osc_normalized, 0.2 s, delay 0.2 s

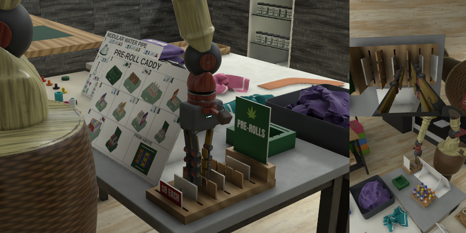R 436 -84 64, -1 0 -100, -97 -23 1, 21. Base. Camera -61 -1024 598, 39 85 -35, 91 -42 0

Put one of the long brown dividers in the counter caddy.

[-0.003, 0.000, 0.000, 0.000, 0.000, 0.000, 1.00, 0.000, 0.000, 0.000]
